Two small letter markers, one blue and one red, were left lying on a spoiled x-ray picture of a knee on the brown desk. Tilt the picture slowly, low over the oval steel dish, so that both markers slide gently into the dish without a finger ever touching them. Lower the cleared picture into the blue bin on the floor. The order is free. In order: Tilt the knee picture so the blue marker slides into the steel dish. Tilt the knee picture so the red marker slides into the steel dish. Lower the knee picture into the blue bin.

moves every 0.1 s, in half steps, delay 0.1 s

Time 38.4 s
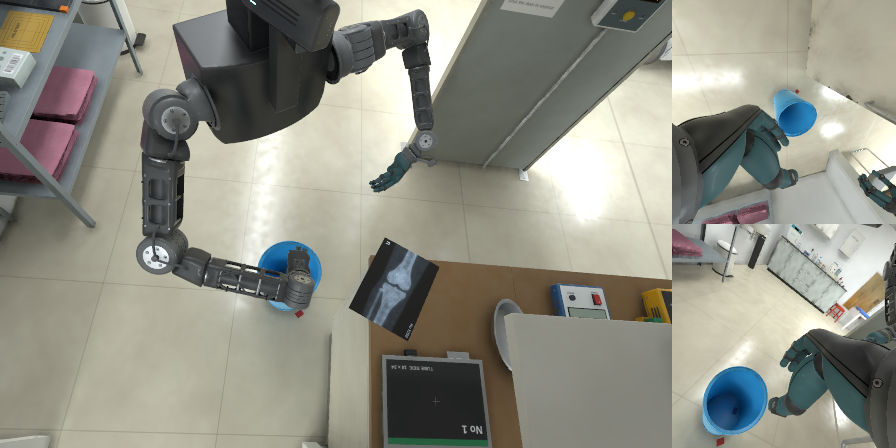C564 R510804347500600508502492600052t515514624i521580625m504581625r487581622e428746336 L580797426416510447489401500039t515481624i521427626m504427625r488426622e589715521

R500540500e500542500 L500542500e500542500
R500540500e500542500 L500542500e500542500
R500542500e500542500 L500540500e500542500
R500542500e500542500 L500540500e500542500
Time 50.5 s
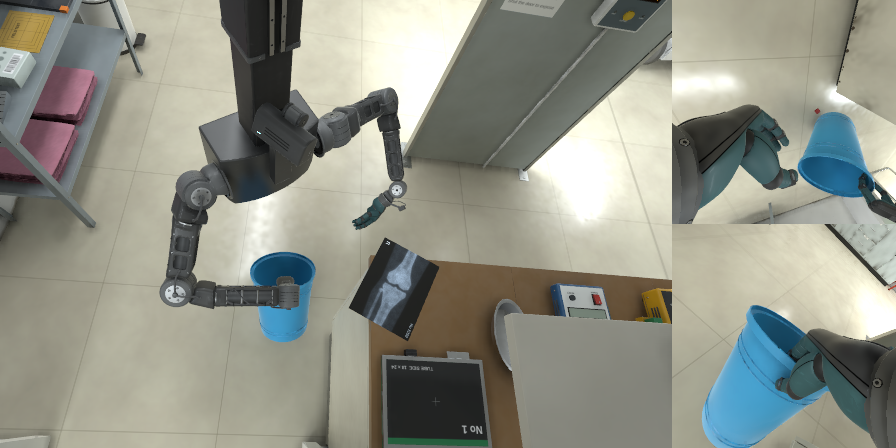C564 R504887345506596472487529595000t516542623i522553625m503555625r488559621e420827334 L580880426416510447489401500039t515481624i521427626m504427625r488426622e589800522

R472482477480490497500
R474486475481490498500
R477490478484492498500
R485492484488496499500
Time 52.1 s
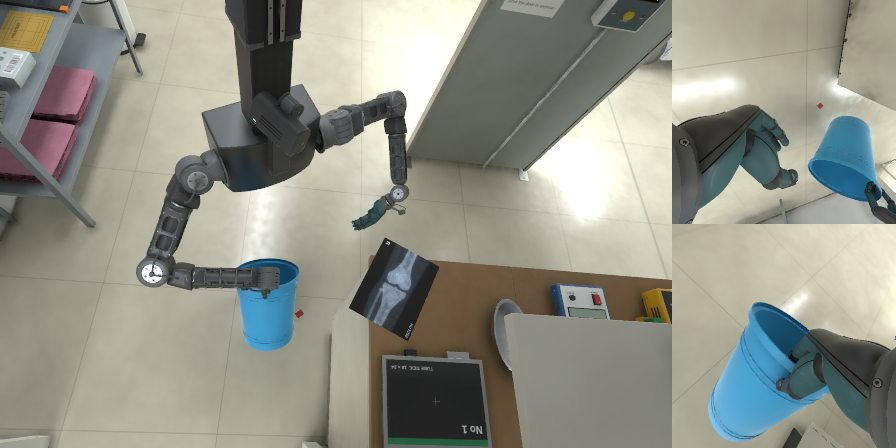C564 R483883350505588453491547588000t514542623i518554625m503555625r488558620e396823362 L578880426409510460489401501039t515481624i521427626m504427625r488426622e602800519

B453522424
B453519427
B457514433
B463510443
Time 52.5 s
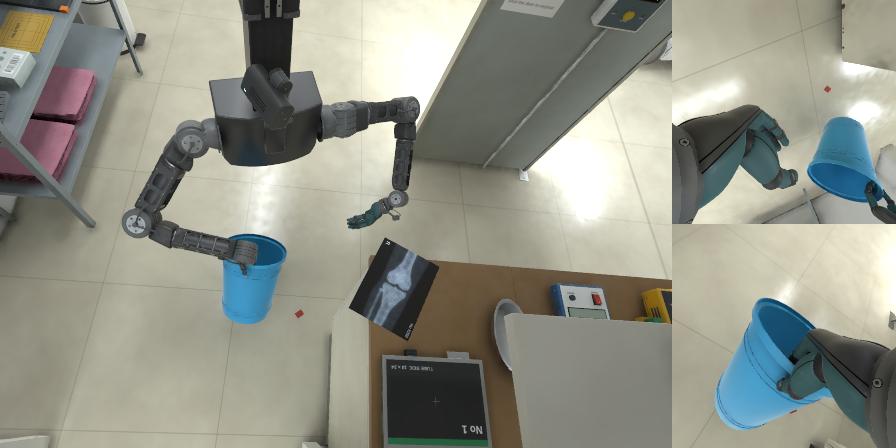C564 R462883373494588453510547588000t514542623i518553625m503555625r488558620e379823402 L571880427403510480490401503039t515481624i521427626m504427625r488426622e613800513

B471507455
B480504470
B491501486
hold
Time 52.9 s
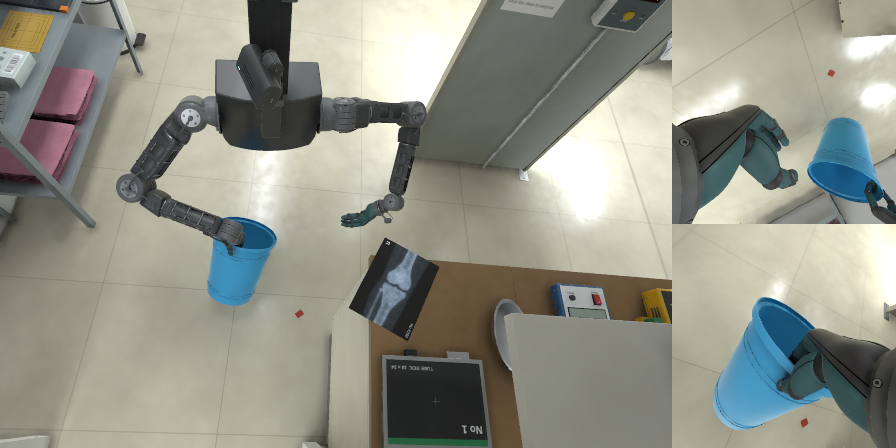C564 R450883388489588454520547586000t514542623i518553625m503555625r488558620e373823422 L565880429401510491490401504039t515481624i521427626m504427625r488426622e617800510

hold
hold
Rt503522490
hold
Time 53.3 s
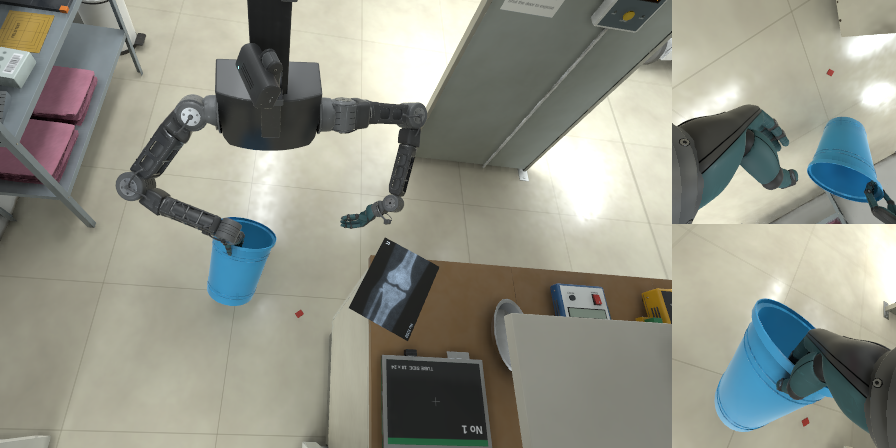C564 R450883387489588454520547586000t514542623i518554625m503555625r488558620e373823421 L565880427401510491490401505039t515481624i521427626m504427625r488426622e617800510

hold
hold
hold
hold
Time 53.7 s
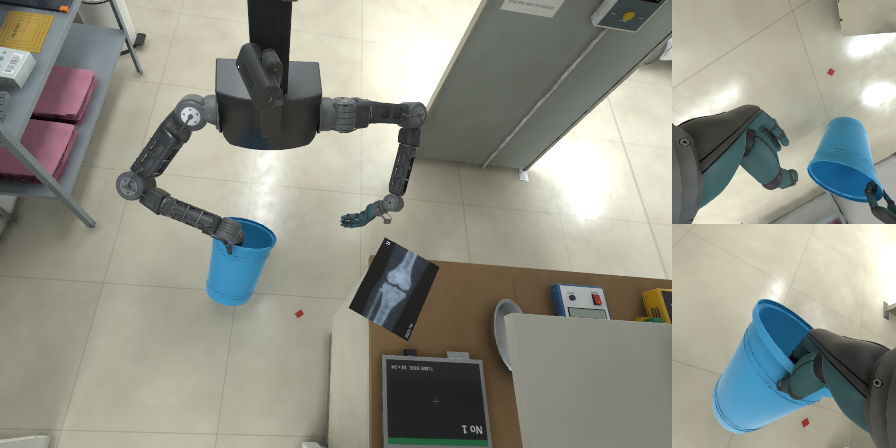C564 R450883387489588454520547586000t514542623i518553625m503555625r488558620e373823421 L565880428401510491490401505039t515481624i521427626m504427625r488426622e617800510

hold
R501496496
R500494487497500500500
R501492476496498499500
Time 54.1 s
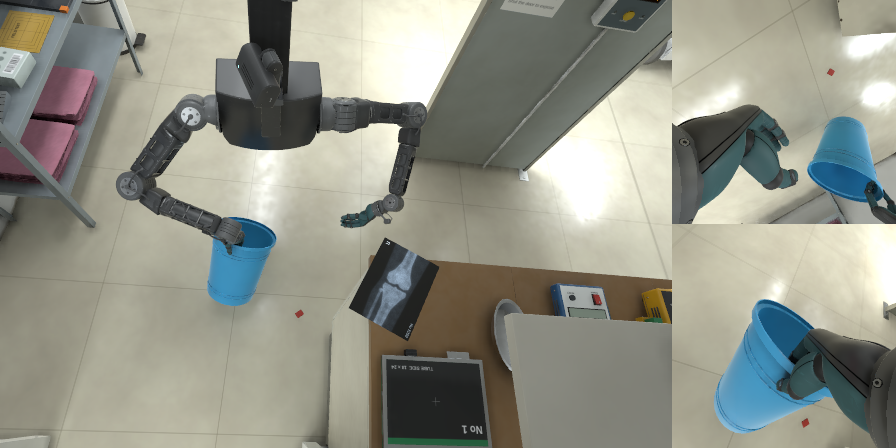C564 R450883387489588454520547586000t514542623i518553625m503555625r488558620e373823421 L565880428401510491490401505039t515481624i521427626m504427625r488426622e617800510

R501492466494496501500
R502488451493496500500
R501484438490494500500t502522490
R501482426487494500500
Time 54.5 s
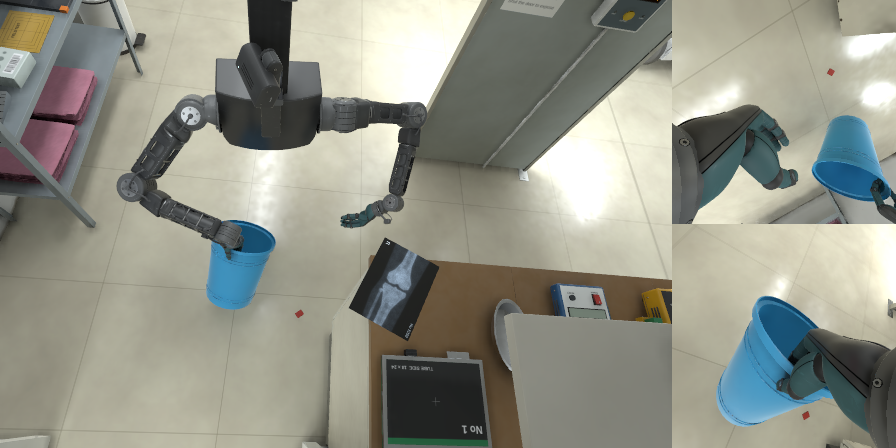C564 R450881379490586450518551584000t514542623i518553625m503555625r488558620e375821418 L565880428401510491490401505039t515481624i521427626m504427625r488426622e617800510

R502480417486494502500
R503478412486492502500
R503478410484492501500
R501480408484492501500
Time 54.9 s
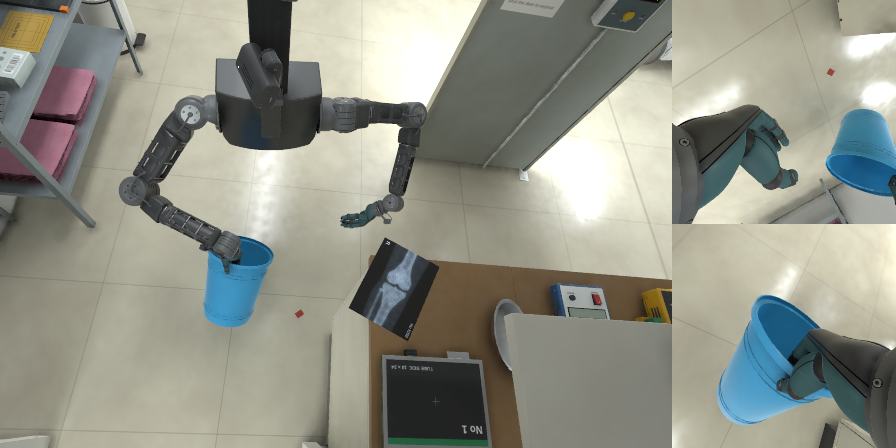C564 R451878364491582443514558580000t514542623i518553625m503555625r488557620e379820414 L565880428401510491490401505039t515481624i521427626m504427625r488426622e617800510

R500478410484492501500
R503478410484492501500
R503478410484492501500
R501480411484492501500
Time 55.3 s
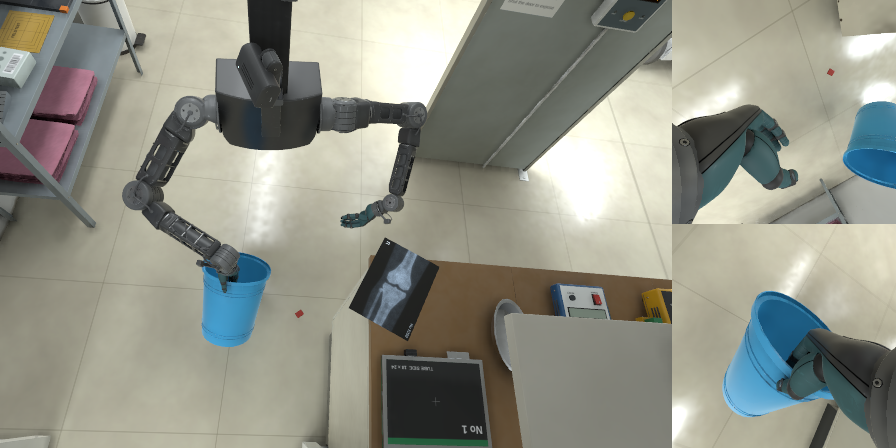C564 R451873345494575434509566575000t514541623i518553625m503555625r488557620e384817408 L565880428401510491490401505039t515481624i521427626m504427625r488426622e617800510

R500478413486494502500
R502480421486494502500
R502484431487494500500
R501488446490494500500t501522490i501481490m501491495
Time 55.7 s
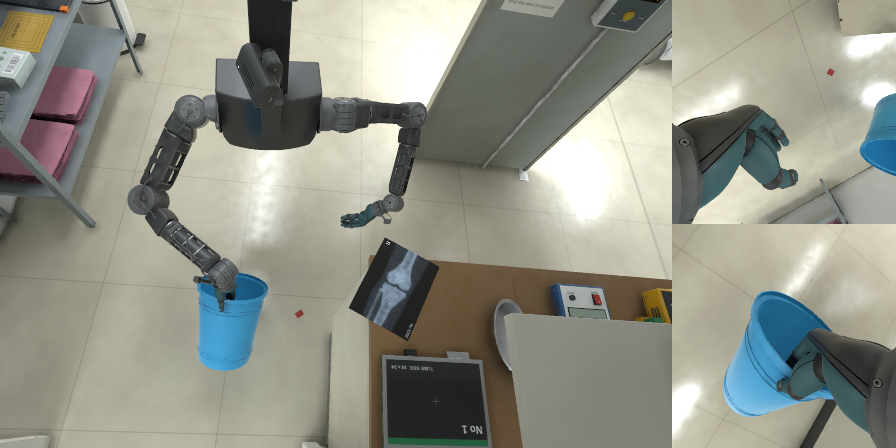C564 R451869325497568426504574568000t514541624i518553625m503555625r488557620e391814402 L565880428401510491490401505039t515481624i521427626m504427625r488426622e617800510

R501488458492496501500
R500490473
R500494483t501523490i498484492
R500496493497500500500
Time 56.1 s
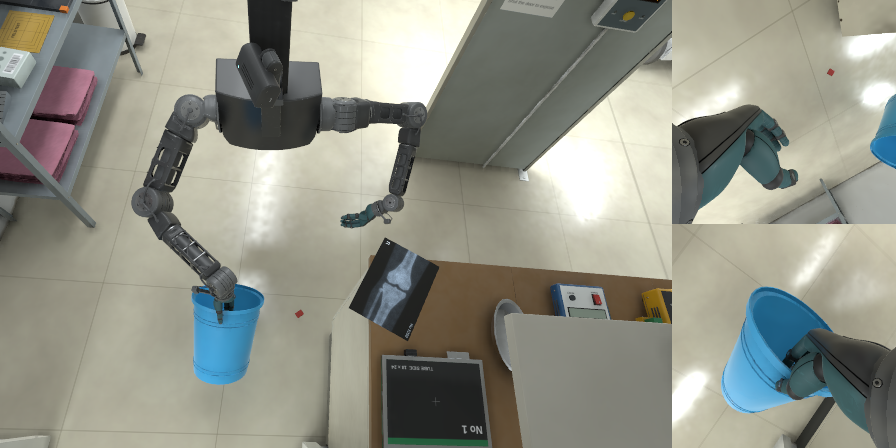C564 R451867317498565424502576565000t515540624i523551624m503555625r488558620e394812400 L565880428401510491490401505039t515481624i521427626m504427625r488426622e617800510

hold
R500498500t502523490i502481491
R498498499498500499500
hold
